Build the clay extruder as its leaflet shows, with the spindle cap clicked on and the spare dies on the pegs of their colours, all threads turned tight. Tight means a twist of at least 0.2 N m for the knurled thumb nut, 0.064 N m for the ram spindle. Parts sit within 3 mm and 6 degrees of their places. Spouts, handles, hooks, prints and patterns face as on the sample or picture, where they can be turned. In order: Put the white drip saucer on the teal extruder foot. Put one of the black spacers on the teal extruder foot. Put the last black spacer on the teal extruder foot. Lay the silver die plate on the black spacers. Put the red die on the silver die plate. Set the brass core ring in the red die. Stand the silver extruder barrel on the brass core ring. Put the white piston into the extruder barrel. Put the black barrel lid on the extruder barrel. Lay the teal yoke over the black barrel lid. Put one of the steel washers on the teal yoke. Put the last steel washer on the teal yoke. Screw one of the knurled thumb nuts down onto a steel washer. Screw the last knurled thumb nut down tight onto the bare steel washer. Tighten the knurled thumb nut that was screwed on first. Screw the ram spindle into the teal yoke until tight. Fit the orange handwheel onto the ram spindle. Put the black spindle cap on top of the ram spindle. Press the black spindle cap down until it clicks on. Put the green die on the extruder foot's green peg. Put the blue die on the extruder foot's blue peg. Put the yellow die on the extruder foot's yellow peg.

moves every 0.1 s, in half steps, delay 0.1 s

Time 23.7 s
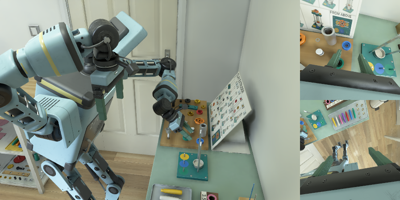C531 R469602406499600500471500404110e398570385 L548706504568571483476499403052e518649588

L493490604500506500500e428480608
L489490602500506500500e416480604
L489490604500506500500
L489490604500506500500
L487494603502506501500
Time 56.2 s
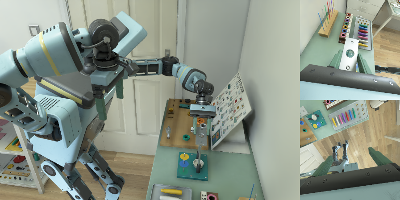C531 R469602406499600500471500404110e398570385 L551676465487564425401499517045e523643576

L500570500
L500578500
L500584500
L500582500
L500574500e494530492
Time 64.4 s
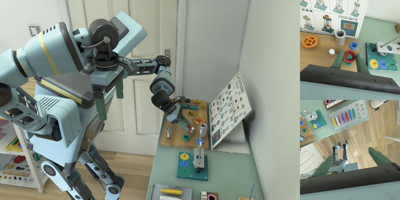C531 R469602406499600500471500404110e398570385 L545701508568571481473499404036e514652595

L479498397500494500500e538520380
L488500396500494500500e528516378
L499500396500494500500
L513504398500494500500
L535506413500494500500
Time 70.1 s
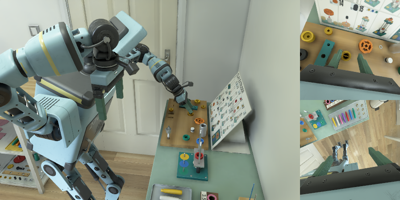C531 R469602406499600500471500404110e398569385 L557710566557582490483499401048e480642629

hold
hold
L500500500
hold
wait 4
L500516500
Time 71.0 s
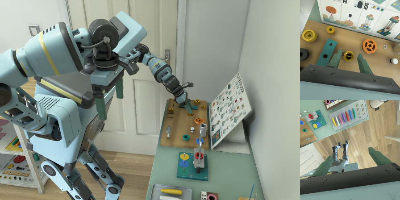C531 R469602406499600500471500404110e398569385 L558712567556582491484499401048e480642629

L501528498
L501528498
L500520500
hold
hold
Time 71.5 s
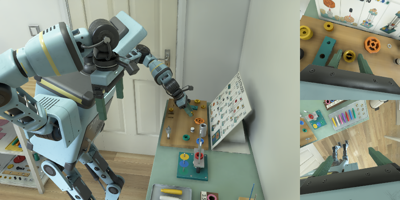C531 R469602406499600500471500404110e398569385 L558718567556582491484499401048e481644628

L500500500
L500500500500500500460
L500500500500500500460
L500500500500500500460
L500500500500500500490
L500500500500500500490
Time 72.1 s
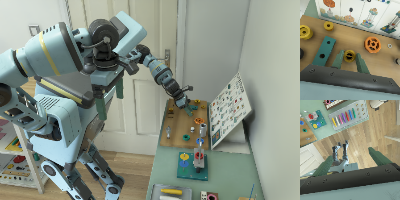C531 R469602406499600500471500404110e398569385 L558718567556582491484499401037e481644628

L500500500500500500490
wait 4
L500482500
L498462495
L492452476
L484452450
L475458426e537500479
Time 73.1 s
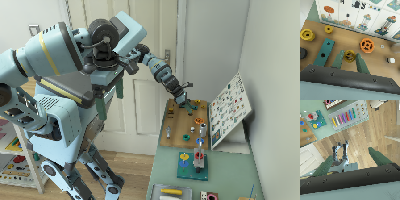C531 R469602406499600500471500404110e398569385 L556710564556582491484499401037e480643629

L468466410
L467470401
L465476401
L466480399
L468484398e577514426
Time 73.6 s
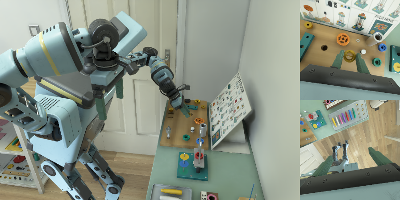C531 R469602406499600500471500404110e398570386 L548702539556582491484500401037e494645620

L471486396e578508417
L473486397
L473488397
L477488396500498500500
L480492393e553510385
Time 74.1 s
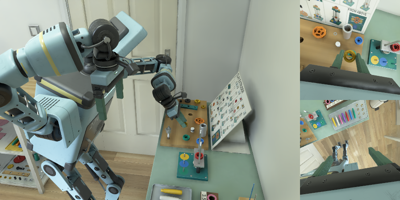C531 R469602406499600500471500404110e398570386 L540698512556582491485500401037e514649597

L485494393e543506384
L491494393e532504386
L499494394
L512496394
L525500399
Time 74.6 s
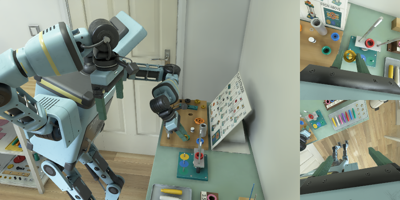C531 R469602406499600500471500404110e398569386 L538696483556582492486500401037e524651566

L546504412
L563506431498500499500
L560506457
L545504480
L527502495
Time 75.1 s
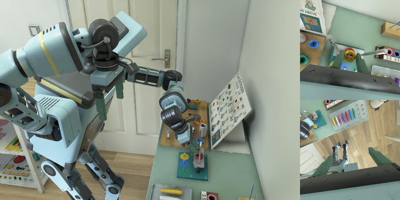C531 R469602406499600500471500404110e398569385 L550698464556583492486500401037e525652547

hold
hold
hold
hold
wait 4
L500512500e501498498
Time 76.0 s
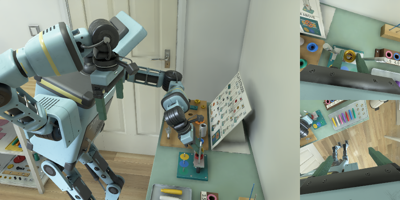C531 R469602406499600500471500404110e398570385 L552698464556582491486499401037e525652546

L500524500
L500522500
L500514500
L500510500
L500510500
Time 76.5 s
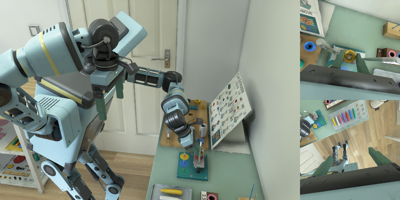C531 R469602406499600500471500404110e398570385 L552702464556582491486499401037e524653546

L500508500
hold
hold
L500504500500500500510
L500504500500500500506
hold
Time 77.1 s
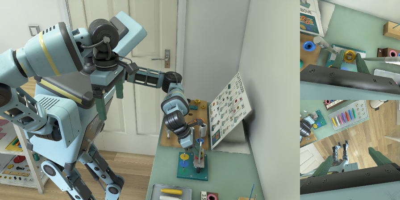C531 R469602406499600500471500404110e398570385 L552703464556582491486499401042e524654546

hold
hold
hold
L484488503
L466478507501500503500
L456474516502502507500
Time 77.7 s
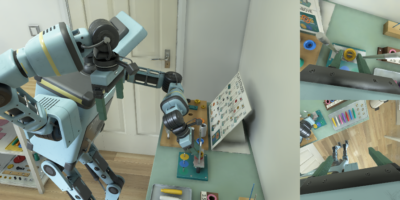C531 R469602406499600500471500404110e398570385 L550702465556582491486499401043e524654546

L456478529502506511500
L476480555504508518500
L500482578506512525500
L523488591505512527500
L535492593506512530506
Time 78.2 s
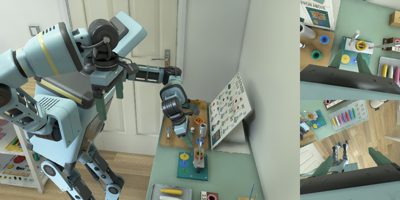C531 R469602406499600500471500404110e398570385 L544696478542590490478500402043e525651558

L543496589508514531500
L550498588509514529500e489482562
L552502586510514527500e489484549
L552504586510512527500e491488537
L550510581510512525500
